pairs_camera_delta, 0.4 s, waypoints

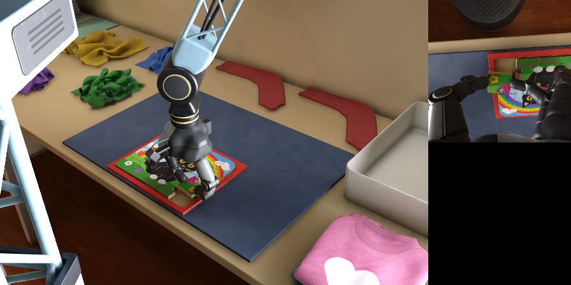R -54 100 1120, 3 82 57, -66 -42 63, 41, tips 0 -33 158, 30 113 166, 0 31 160, -30 114 166. Camera 1520, -4 -82 -56

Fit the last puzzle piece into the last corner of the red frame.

position x=-26 y=+12 z=+4 rotation rx=-0.4 ry=-5.9 rz=-3.7 grip=-15 thumb thumb_x=+0 thumb_y=+2 thumb_z=-1 index index_x=+0 index_y=+1 index_z=+0 middle middle_x=+0 middle_y=-2 middle_z=+0 ring ring_x=+0 ring_y=+0 ring_z=+0
